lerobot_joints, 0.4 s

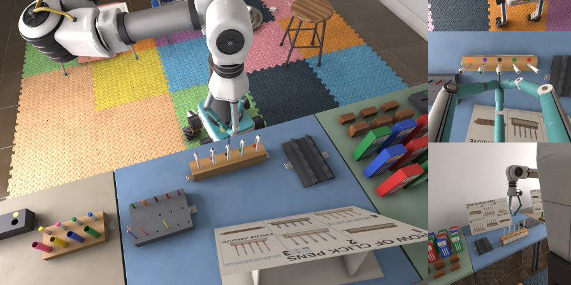R joints 59 55 -65 128 75 -99 15, 465 -219 984, 0 0 -100, 62 78 0, 0, tips 0 -6 199, 6 4 199, -6 3 199. Torso joints 446. Camera 827 -406 1556, -50 20 -84, 43 90 -4
{"j1.pos": 58.8, "j2.pos": 55.5, "j3.pos": -65.2, "j4.pos": 127.7, "j5.pos": 74.8, "j6.pos": -98.8, "j7.pos": 15.5, "grip.pos": 0, "thumb_x.pos": 0.0, "thumb_y.pos": -6.4, "thumb_z.pos": 199.4, "index_x.pos": 5.7, "index_y.pos": 3.9, "index_z.pos": 199.5, "middle_x.pos": -5.6, "middle_y.pos": 3.1, "middle_z.pos": 198.9, "t1.pos": 445.9}

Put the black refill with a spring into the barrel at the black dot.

{"j1.pos": 53.5, "j2.pos": 55.0, "j3.pos": -68.6, "j4.pos": 126.1, "j5.pos": 66.7, "j6.pos": -93.9, "j7.pos": 14.6, "grip.pos": 0, "thumb_x.pos": 0.0, "thumb_y.pos": -4.8, "thumb_z.pos": 199.0, "index_x.pos": 3.4, "index_y.pos": 2.3, "index_z.pos": 198.5, "middle_x.pos": -2.7, "middle_y.pos": 1.5, "middle_z.pos": 197.7, "t1.pos": 445.8}
